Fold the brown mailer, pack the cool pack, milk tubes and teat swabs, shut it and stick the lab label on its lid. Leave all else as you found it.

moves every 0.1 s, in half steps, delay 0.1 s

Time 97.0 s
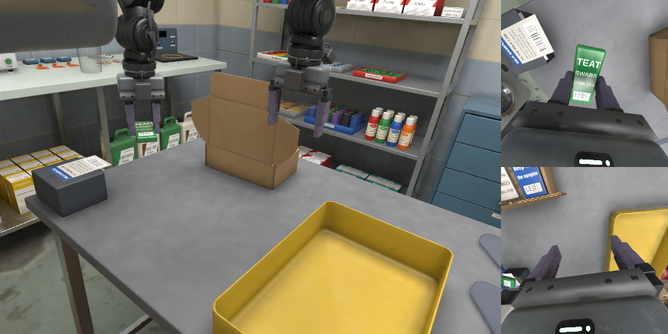C526 R525558407500600500585500447094e559461348 L441569434500600500598500522044e382469464

L505460576500570500500e472460496
L506468565500564500500e480470497
L504470564500562500500e486474495
L504470564502560500500e488472495
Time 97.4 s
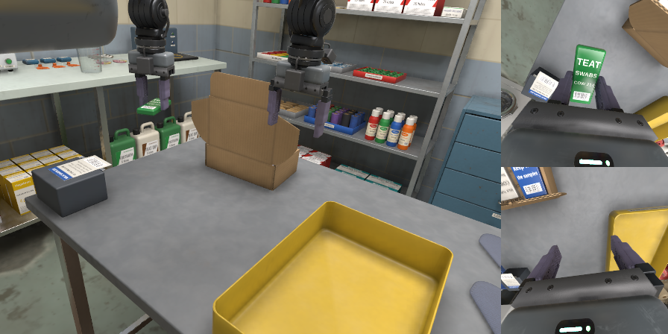C526 R525557407500600500585500447094e559461348 L442561449500600500596500472044e377461463

L504472560502556500500e492476495
L503482538500536500500e494484498
hold
L500500500500502500500
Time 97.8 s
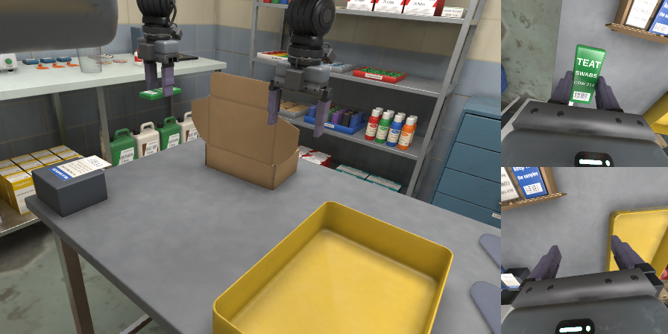C526 R525557408500600500585500447094e559461348 L443557458500600500585500448044e376458462

hold
B501500500
B508500500
B520500500
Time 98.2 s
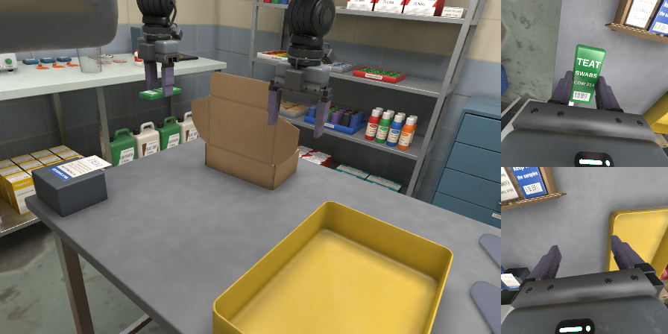C526 R525558408499600500585500447094e560461349 L443558458500600500585500447044e377458464

B535499500
L504498506 B547499500
B554499500
B557499500
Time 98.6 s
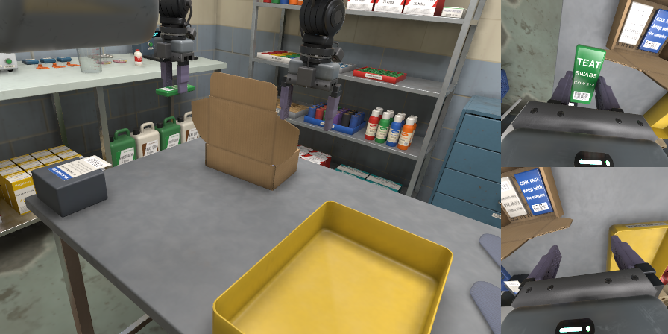C526 R536557424500600500585500447094e570461365 L454557475500600500585500447044e387458479

B554499500
B546499499
B535499499
B521500500
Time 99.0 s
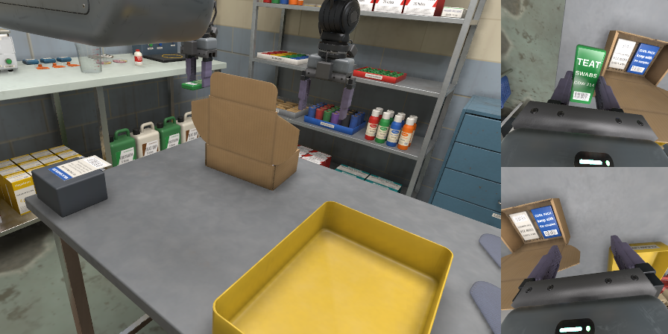C526 R548557442500600500585500447094e581461382 L465557492500600500585500447044e398458497

hold
hold
hold
hold
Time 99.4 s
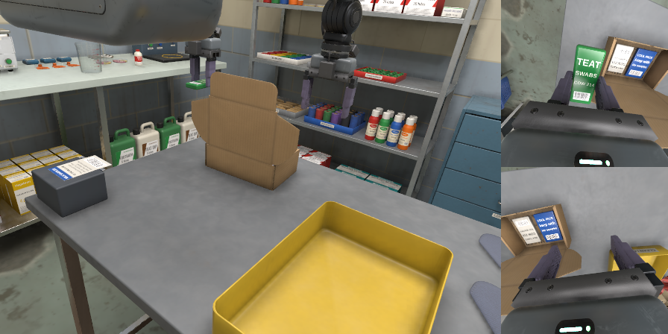C526 R548558442500600500585500447094e582461384 L466558493500600500585500447044e399458498

hold
hold
hold
hold
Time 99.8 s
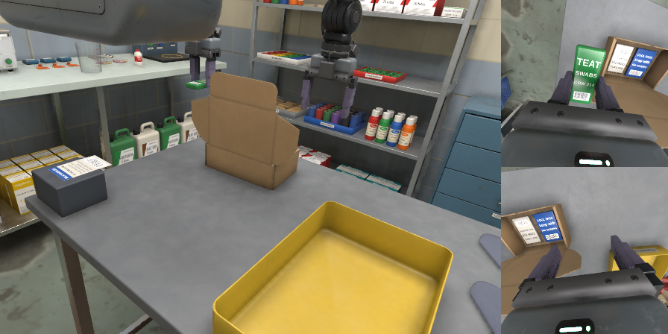C526 R548557443500600500585500447094e582461384 L466557493500600500585500447044e399458498

L538510476
L573520451
L590534440
L586546442
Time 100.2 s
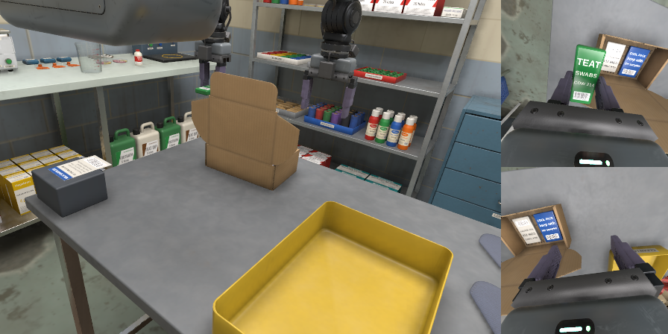C526 R548557443500600500585500447094e582461384 L478562485500600500585500447044e413461498

L571566451e589540488
L557584462
L544598471
L536604476
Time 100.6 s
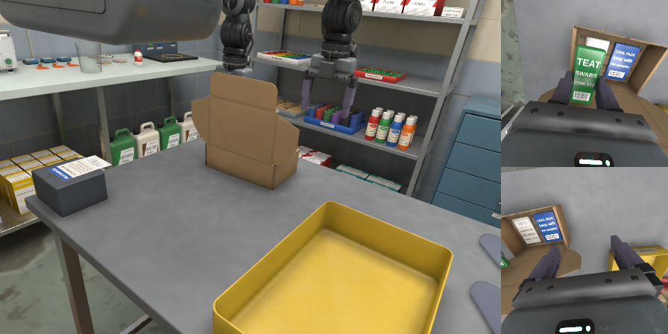C526 R548557443500600500585500447094e582461384 L492579476500600500585500447044e431473494

L525598482
L517588489
L508574497
L502560500
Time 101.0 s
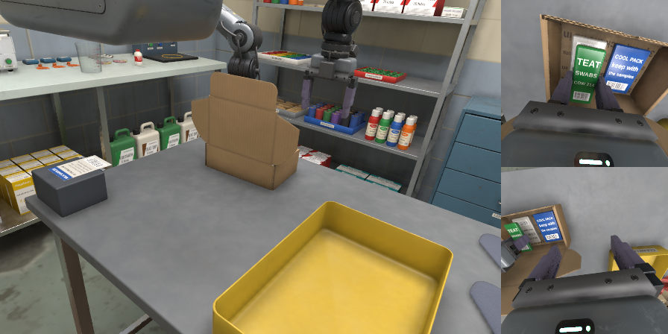C526 R548557443500600500585500447094e582461384 L496599473500600500585500447044e438486490

L500544500e511524491
L500530500500502500510
L500516500500502500507
L500506500
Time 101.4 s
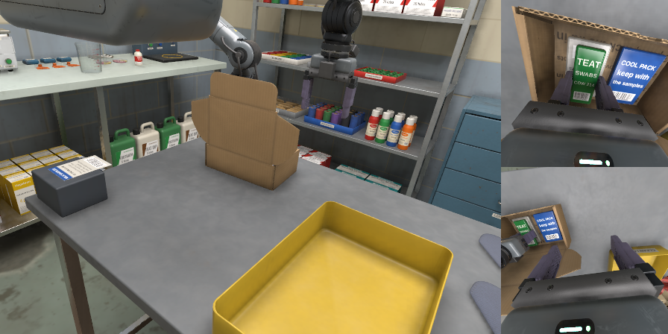C526 R548557443500600500585500447094e582461384 L496606472500600500585500447044e440490489

hold
hold
hold
hold
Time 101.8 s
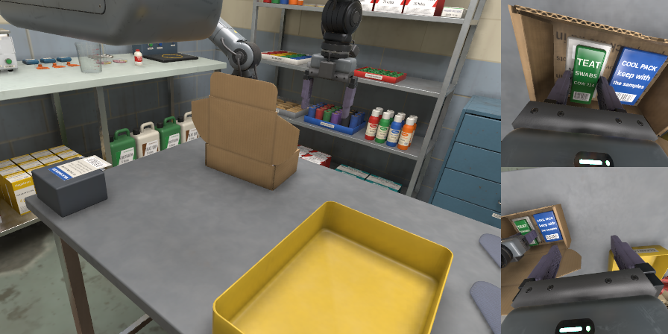C526 R548557443500600500585500447094e582461384 L496606473500600500585500447051e440491489

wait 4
L498500500
R500500498
hold
R500500500
hold
L500496500
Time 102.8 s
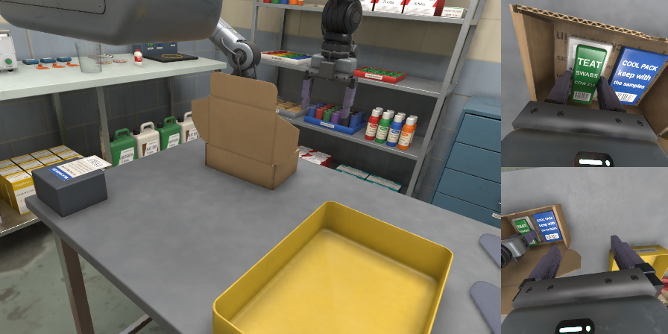C526 R548557443500600500585500447094e582461384 L496606472500600500585500447051e440491489

L500476500
L500450500
L500424500
R498500498500504500466 L496408502500498500500
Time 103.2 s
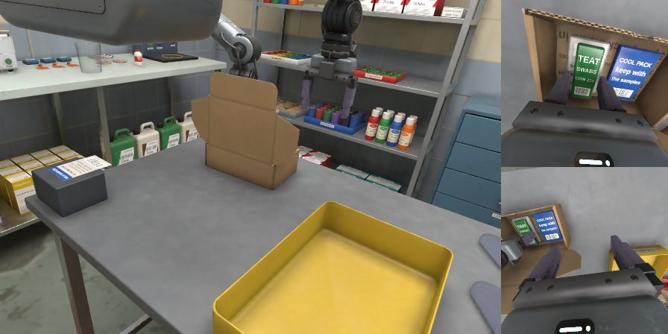C526 R548557443500600500585500447094e582461384 L496601472500600500585500447051e439487490

R493498491500520502500 L479408513500486500500
R483494485502540504500 L456414525500472502500e444442524
R472492476502568506500 L438420534500456502500e426446525
R466490470501588508500 L429424535498444500509
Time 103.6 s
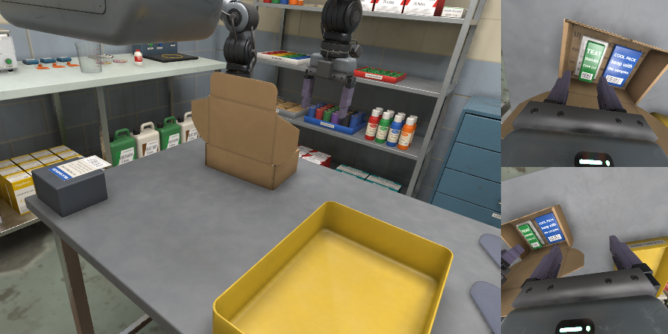C526 R545557440498600501571503430075e584462381 L489579476500600500592500460051e426472496

R462492469499594510500 L430426529496436498500
R460498471499594512500 L437428518494430496500
R454502475497602516500e507518480 L445438506492424493500
R449504479495604518500e507518484 L452452493488420493500
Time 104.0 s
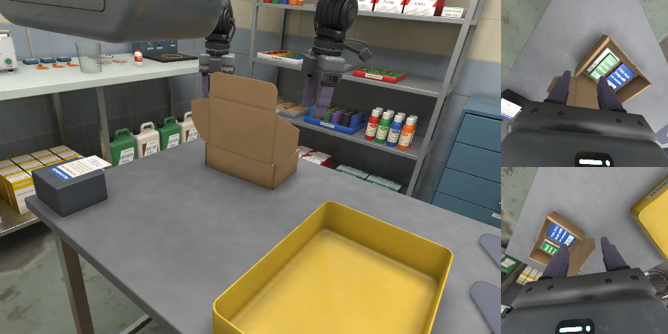C526 R537555434492600505507506400060e586466375 L475562482504600498599496509059e404466499

R455506483495590516500e505518490 L460470471486412493500e424500497
R467506490495570512500 L467486456484406495500e440508496
R482502495497540508500 L473494452484414497500
L479496460486432497500
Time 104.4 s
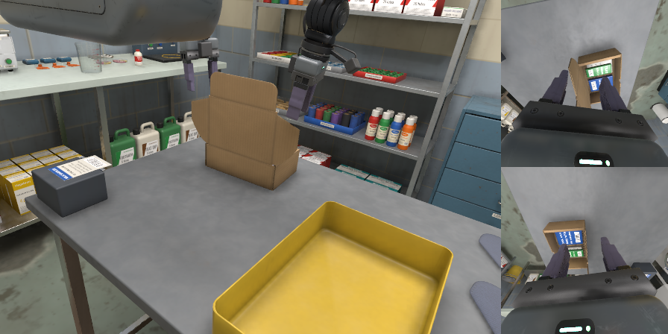C526 R528556431486599509448501414060e587469374 L466557475512599493572497569060e390468499

L488500475490462497500
L497502492496486500500
hold
hold
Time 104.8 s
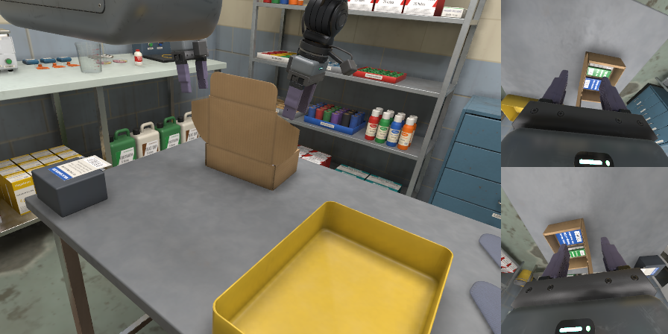C526 R528556431485598510447500415060e587469373 L464557471515598491553500585060e386469498

R500522500500500500460 L500520500500502500460
R500542500500500500460 L500540500500500500460
R500550498500500500460 L498550498500500500460
R502546500500498500500 L500546500
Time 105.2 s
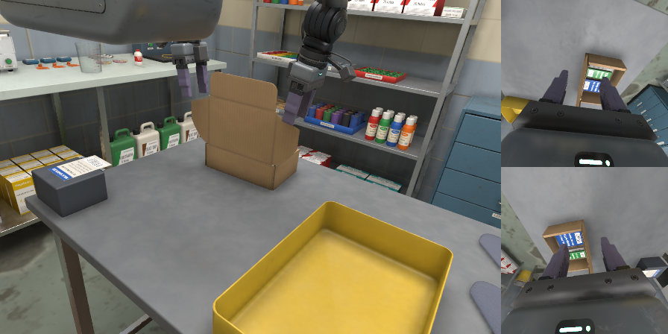C526 R528562431485598510447500415060e587473374 L464562471515599491553500585060e387473499

R502528502500494500460 L502528502500506500500
R504508506500484500460 L506508504500516500460
R507500518500452500500 L513500515500546500461e522486503
R508500529500422500500 L523500522500576500500e542478505
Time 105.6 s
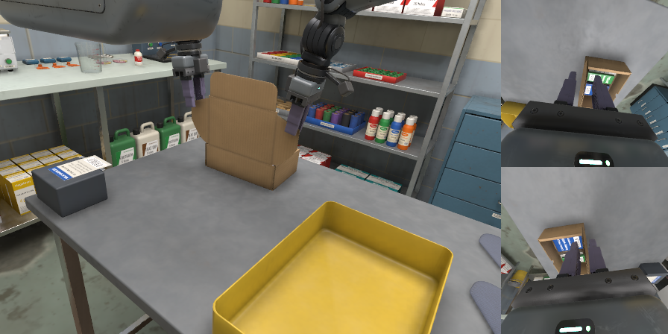C526 R528567432485598508452500412020e586475375 L464567471514599490558500582025e388475499

R508498537500410500500e481480551 L528498524500590500500
R501498538500408500500e472478562 L531498518500594500500
R494500536500406500500e467474568 L535500512500594500500
R488500533502406500500 L538500505500592500500
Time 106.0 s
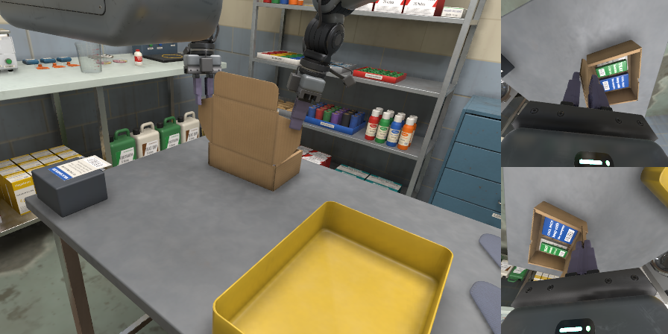C526 R530567439482598497513500401002e582472386 L470567476505598483595501532020e400471500

R480500531502406500500 L538500497500594498500
R476500528502406498500 L533500490500594498500
R472500522500406498500 L527500488500594500500
R475500516502418500540 L525500486500584500540
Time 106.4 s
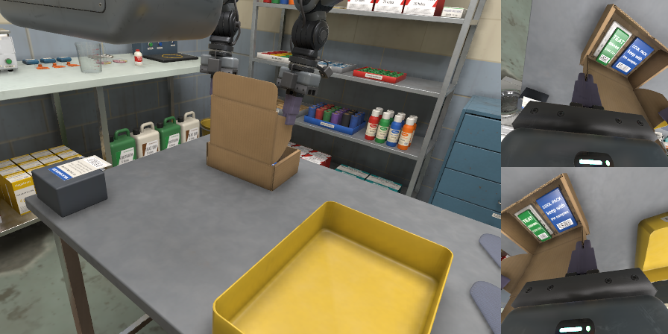C526 R525567446489598486580500440002e570466405 L479567475492598485589500455002e422466497

R492500505502474500540e487488513 L510500495500528500540
R512496495502534500540 L492498505500466500540
R521486487502562500540 L479488511500436498540e445504512
R521472485500566500540 L475472510500434500540
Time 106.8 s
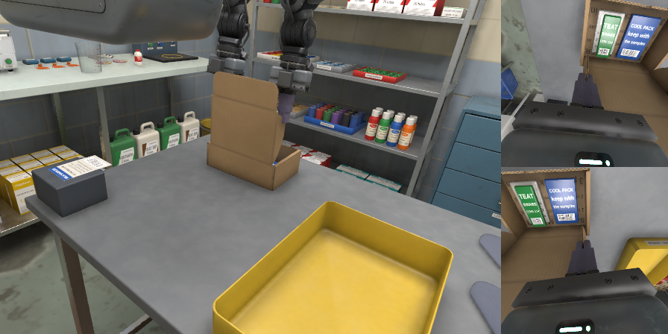C526 R524567447491598485587500451002e569465405 L480567474490598486583500444003e423466497

R515454485500558500540 L479452509500444500540
R513440485504542502540 L482442507498458496540
R522450475521512511535 L468450506500486476534
R529468462543486521500e570502348 L453468507501512452500
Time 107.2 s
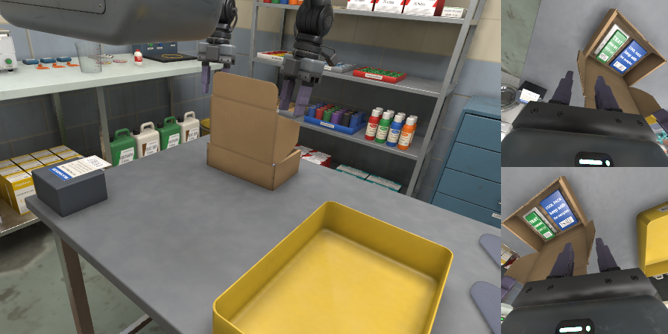C526 R528558444485599491559502419042e577464393 L476558476498599483598499482043e409463499

R525486454554476526500e565518312 L448484501502526438500e303522473
R519494457558474528500e543540302 L452494497502528434500e307538447
R518502463562470530500e521556299 L458502499503528432500
R516514463566468532500 L458514497503530428500
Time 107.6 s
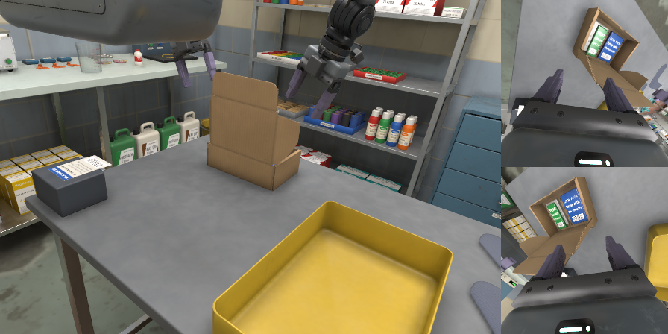C526 R533553435467591524566540437077e590468356 L466553477536591481586459469076e369467493

R510522467568468533500 L466522492503532424500
R500528474570470533500 L479528489505532422500
R487532487572470533500 L495532484505530422500
R474534500568470531500 L512534475505528426500
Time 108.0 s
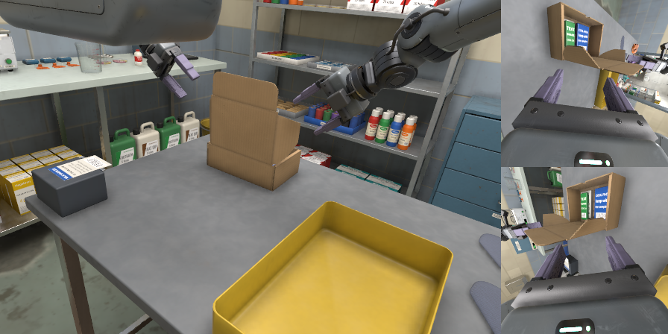C526 R534557428440560553562577483077e586479325 L459557475574560469542423452076e343479477

R472528504551478521500 L516528477504522444500
R484514503525490510500 L511514489502510472500
hold
L500500500500500500500
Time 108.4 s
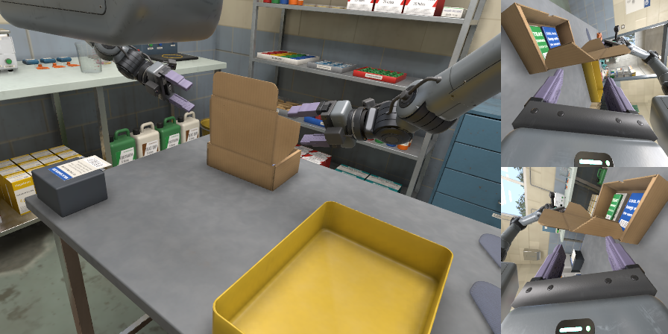C526 R529563428424528558549584523077e587487331 L461563471586528457501415447076e348487480

L500500500
hold
hold
R502500502
hold
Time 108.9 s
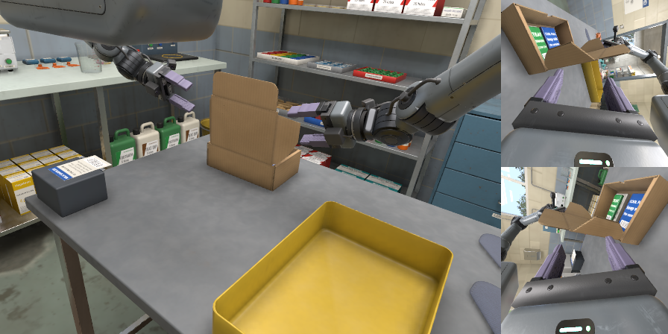C526 R529563428424528558549584523077e587487331 L461563471586528457501415447076e347487480

hold
hold
R475500510500504500500 L525500492500504500500
R454500523500506500500e504508524 L549500483500506500500e538506529
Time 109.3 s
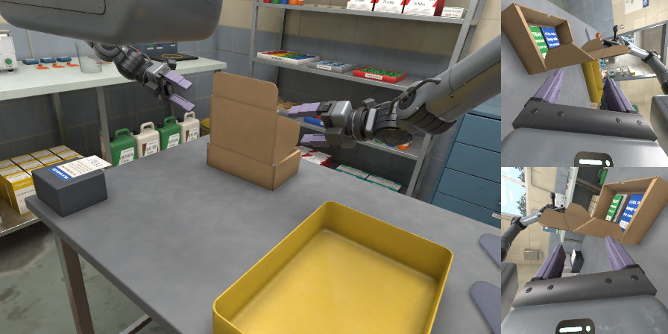C526 R529563429424528559549584522077e587487331 L461563471586528457501415447076e349487481

R450498529498506502500e504510534 L557498482500506502500e546506533
R458498531496504502500 L551498483498504502500
R466500528494502504500 L541500485494502504500
R474500526494500506500 L533502488492500505500
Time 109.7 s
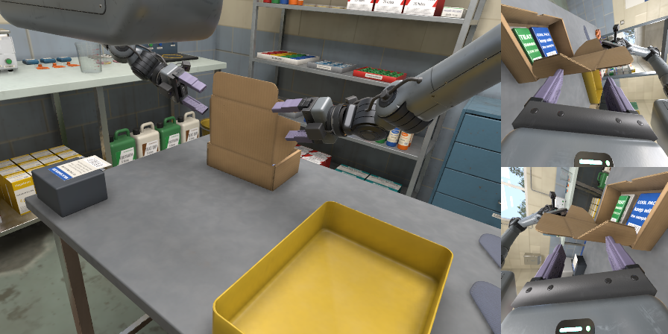C526 R519563435426529560549585519077e588490339 L473563467584528453500415448076e358489487

R484500525491500507500 L528500494492500505500
R492500526487500509500 L526500502487500507500
R510504535475500516500 L529504520473500516500
R523508546462500526500 L534508536460500525500
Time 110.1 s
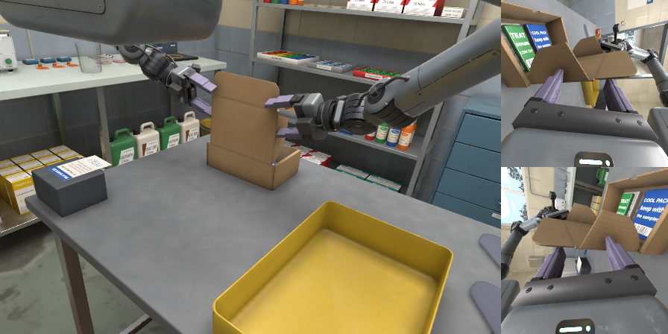C526 R517563441424530558543590510076e589491345 L478563467582530451506410456076e363491490

R527514552456500531500 L537514545454500529500
R527520550454498533500 L535518544452502529500
R525526548454498533500 L533526540452502529500
R523532546454500531500 L534530538452500529500
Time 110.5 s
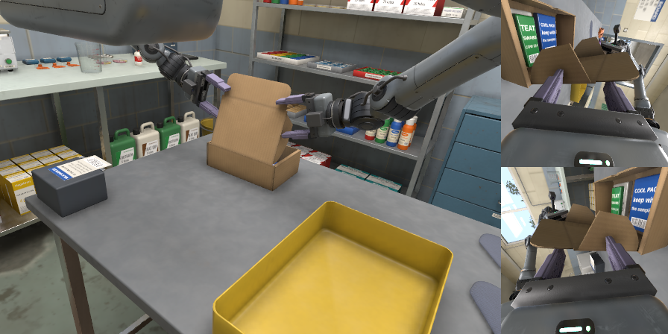C526 R524566451417529548522595479077e588495357 L485566477575530441528405487077e376495494

R521538542454502531500 L530536536452498529500
R519542539454502533500 L528542532452500529500
R516548533456502533500 L526548528452500529500
R514546527460502529500 L518546525456498527500
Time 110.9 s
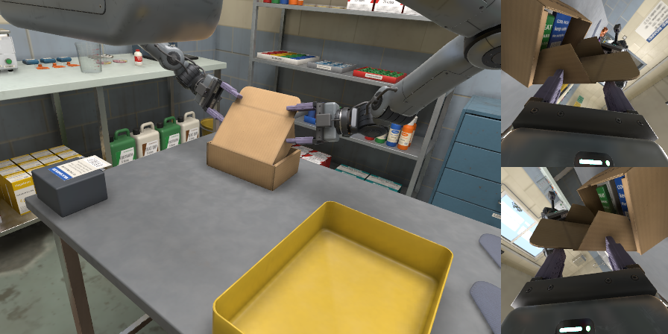C526 R530574459411524538500585447077e582505370 L491575485568524431550415519076e393505494

R522528505477500516500 L497528520475498514500
R531508484496500504500 L473508520494498502500
R544492469507502492500 L452494523506496496500
R552480471511502481460 L441488518512494495504
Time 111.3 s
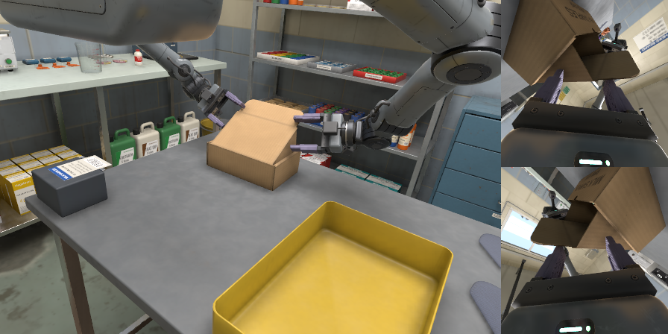C526 R535579459409521535493577436077e582506371 L489579490567520428557424531076e394507493

R556464504511502457460 L435484488510482501500
R557452540511504433460 L433484453507468509500e357462474
R548444557509502418500 L439488430507458515500
R534444560508502416500 L453490419507452518500
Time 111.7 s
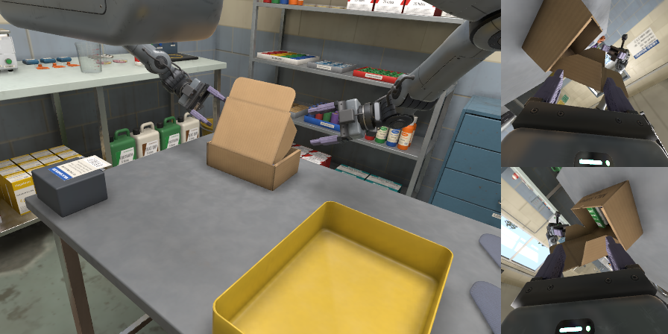C526 R548570462424550540522579442070e588484369 L474576485577528443553423535080e366499488

R514444567508502416460 L480494410507448518500
R491444574508502416460 L506496412507446518500
R467454572507506418464 L537498428507450516500
R450468565509508422500 L562500444507454516500
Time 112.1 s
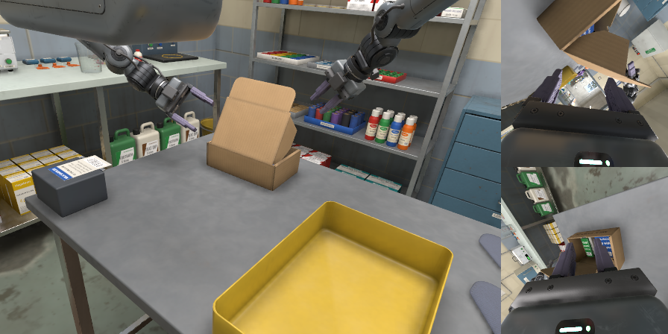C526 R549558477468584544564554445026e584465382 L472575467588542478547428551081e351499480

R430484561509506424500e421472631 L576504449507464513500e557556518
R414490564507506424500e394508651 L580508447505474510500
R412494558506504434500e378522642 L582510449502486506500
R425496547505502448500 L581512451
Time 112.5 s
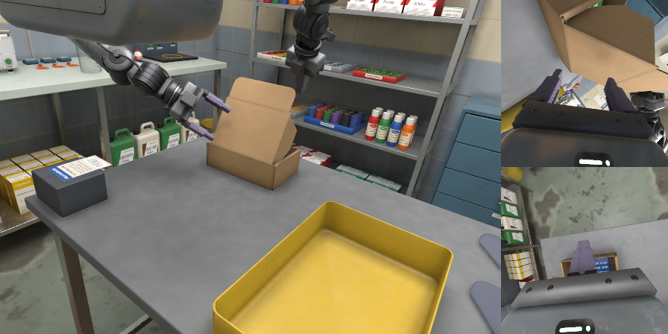C526 R536555488514586549581519444000e570462403 L486576456587549500540429558081e362508482

R456500525504500470500 L558508466
R483500509 L523504485
hold
R496502500500500500500
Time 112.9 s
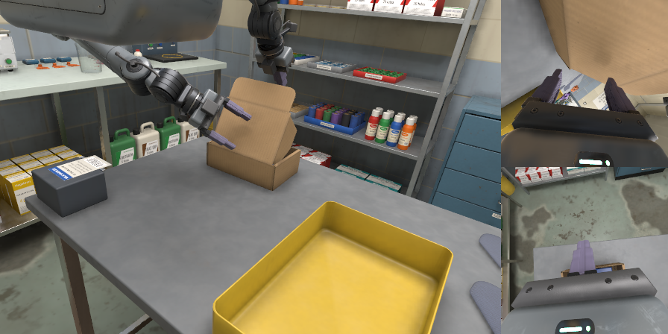C526 R526554495534579551583500444000e553463419 L498577449587550501540430559081e374517483

hold
L500500502
L505512508500498500500
R500502500 L513526515
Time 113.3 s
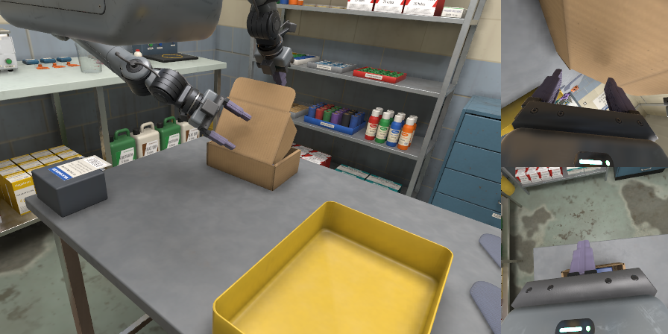C526 R526554495535579551583500444000e553463419 L498578449587550502540430559081e374518483

R494514494 L517534517500498500500
R487530485500496500500 L515538519500496500500
R483534481 L509534515
R487530481 L505528508
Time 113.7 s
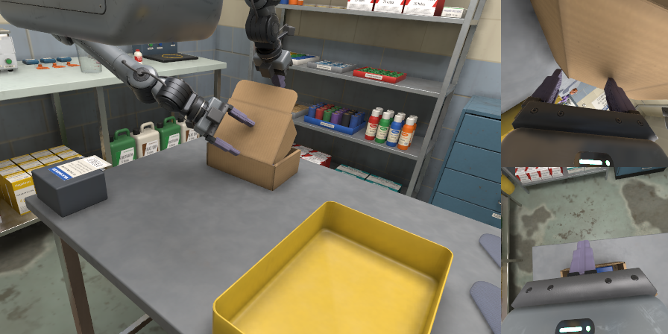C526 R524558493534579552584500445000e553466420 L501585453587550504538429560081e378521482

R493526489498500502500 L502518504
R496526496496500504500
R500532500489500507500
R502542500483498511500
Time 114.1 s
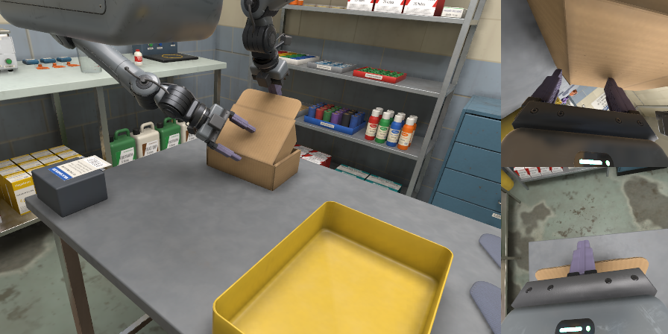C526 R523563492532580550584501445000e553470420 L502588454587550503538429560080e378522482

R500548500479498513500
R498550496479500511500
R493554489479500513500 L502498504
R487556483477498513500
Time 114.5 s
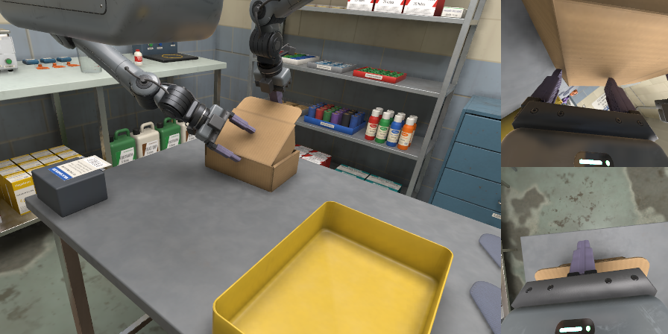C526 R524572494525588539584500445000e552475421 L501588453586551503539430560082e378522482

R486556475475498514500
R480554469473498516500
R476548464471498518500e485522507
R475540460471498518500
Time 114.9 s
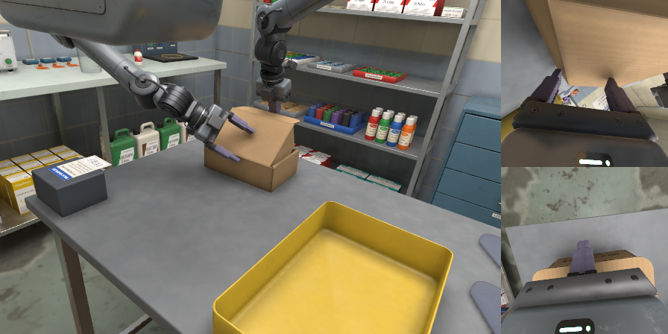C526 R523582491515596523584500445000e550481422 L501587452587550502539430560081e378522482

R475532460473498516500
R475526460473498516500 L505510512
R482514473481500511500 L505512512487498511500
R491504489492500505500 L507514515473498520500e520472525
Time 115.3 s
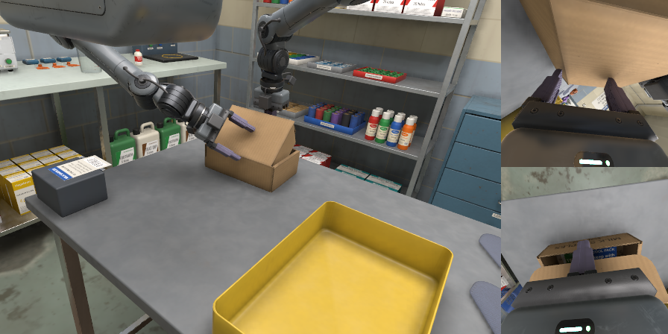C526 R518589483503600505584500445000e547485423 L501587453587549503538429560081e378521482

R496496498 L507516516464498524500
L505518514464498526500
R502494504 L503516510470500522500
R507494511 L502510506477500515500
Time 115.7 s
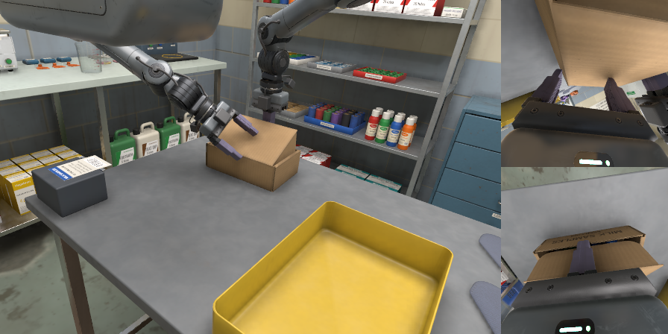C526 R518589483502600503584500445000e546485424 L503589456578562490547452574080e383516487

R517480513 L502510506477500515500
R527464514 L502512506473500520500
R537450511 L505512508468500522500
R540444501 L504512506471500520500
